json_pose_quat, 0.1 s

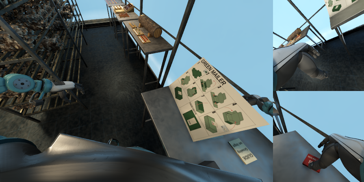R 524 -563 84, 30 40 -87, 80 -61 0, 45, tips 15 6 125, 15 87 126, 6 44 75. L 334 419 149, 0 0 -100, -87 50 0, 67, tips 15 -6 125, 21 -88 126, 4 -88 125. Base. Head 11 53. Camera 111 14 595, 59 11 -80, 19 -98 0
{"right": {"position": [0.524, -0.563, 0.084], "rotation": [0.115, -0.865, -0.429, -0.232], "gripper": 0.045, "thumb": [0.015, 0.006, 0.125], "index": [0.015, 0.087, 0.126], "middle": [0.006, 0.044, 0.075]}, "left": {"position": [0.334, 0.419, 0.149], "rotation": [0.000, -0.500, 0.866, -0.002], "gripper": 0.067, "thumb": [0.015, -0.006, 0.125], "index": [0.021, -0.088, 0.126], "middle": [0.004, -0.088, 0.125]}, "base": [0.000, 0.000, 0.000], "head": [0.191, 0.927]}

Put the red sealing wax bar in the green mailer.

{"right": {"position": [0.523, -0.562, 0.076], "rotation": [0.114, -0.867, -0.425, -0.233], "gripper": 0.044}}
